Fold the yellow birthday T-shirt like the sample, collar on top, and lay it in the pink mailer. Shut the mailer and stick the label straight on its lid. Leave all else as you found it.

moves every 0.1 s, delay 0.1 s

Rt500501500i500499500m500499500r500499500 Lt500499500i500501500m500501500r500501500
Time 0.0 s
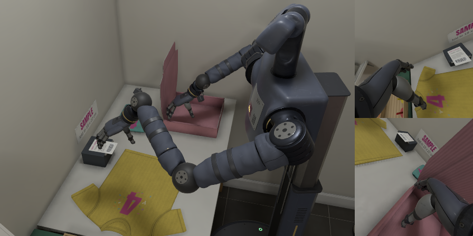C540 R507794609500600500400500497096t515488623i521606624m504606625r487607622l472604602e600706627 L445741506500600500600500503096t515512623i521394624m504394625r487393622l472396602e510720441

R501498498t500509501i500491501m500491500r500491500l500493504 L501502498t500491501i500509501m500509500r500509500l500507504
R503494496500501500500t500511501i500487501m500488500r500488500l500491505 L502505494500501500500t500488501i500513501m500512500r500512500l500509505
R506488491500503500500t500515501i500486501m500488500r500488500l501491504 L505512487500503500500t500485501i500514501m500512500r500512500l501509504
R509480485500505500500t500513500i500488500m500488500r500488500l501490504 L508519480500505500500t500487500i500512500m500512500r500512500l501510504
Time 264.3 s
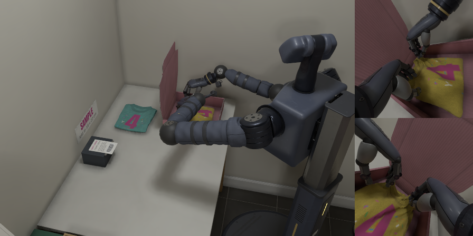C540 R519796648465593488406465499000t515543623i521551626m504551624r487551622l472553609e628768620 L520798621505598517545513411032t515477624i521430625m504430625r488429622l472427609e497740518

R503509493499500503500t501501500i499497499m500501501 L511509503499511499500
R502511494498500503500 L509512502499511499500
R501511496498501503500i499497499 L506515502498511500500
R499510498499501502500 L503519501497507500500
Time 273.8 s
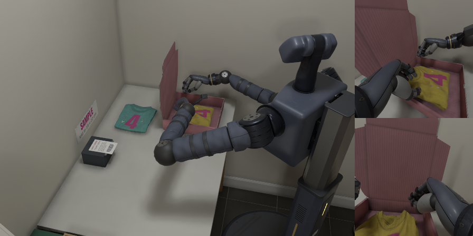C540 R514786653434569470427449545000t512543621i522550626m503553625r488551622l472552609e628774613 L518785610533584543552522418031t515476625i521430625m504430625r488429622l472427609e493742492

R500498500499501501500t501492502i501508502m500507501r499508501l498508502e504500504 L499499497501499499500
R501497501497502502500t501476503i501524503m499517502r499519502l498520502e507500505 L497496493503498497500
R503494504494504503500t501467502i501530502m500526501r500530500l501528500e509500504 L494492486505496495500
R504491504491506505500t501473500i500525499m501519499r501522499l502523499e508502500 L491490480507494492500
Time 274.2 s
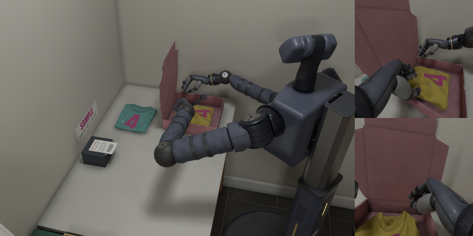C540 R514785653432566469429449549021t513529624i523565628m503564627r487564623l470566611e631774614 L517783608534581547555523420031t515476625i521430625m504430625r488429622l472427609e493743486

R505489505489507506500t501485499i498516497m501515498l502514498 L489488475509493490500
R505490506487508507500t501495500i498506498m501508499r500507499l501507499 L487487473510492489500
R505489507487509508500 L486487475511492489500
R505489507487509508500t501501501i499499499e507506496 L485488478511492489500
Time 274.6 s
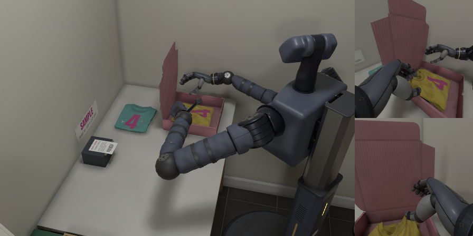C540 R516780656422554467440453565061t515508624i522585626m504584626r487583622l472586609e633777612 L512777598539569561567524430031t515476625i521430625m504430625r488429622l472427609e496745470

R504489507487508507500e509503501 L485490481511492489500
R504491507487508507500t500501500e507503499 L484491483511492488500
R504491507487509507500 L484491486511492488500
R504491507486509507500 L483492489511491489500
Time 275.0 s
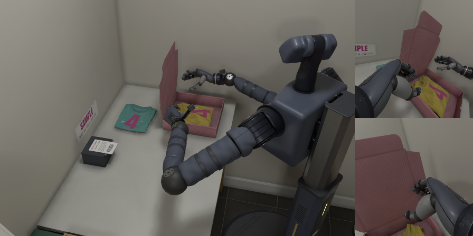C540 R518775659413538469454461580060t515510624i521584625m504584626r487585621l472587609e636779611 L505772590541550576579522443031t515476625i521430625m504430625r488429622l472427609e502749459

R504491507486508508500e502505494 L482494493510491489500
R503492507487508508500e502504496 L482495496510492489500
R502492508487508507500e496506490 L481495497511492489500
R502492507487508507500e488509480 L480495496511491488500
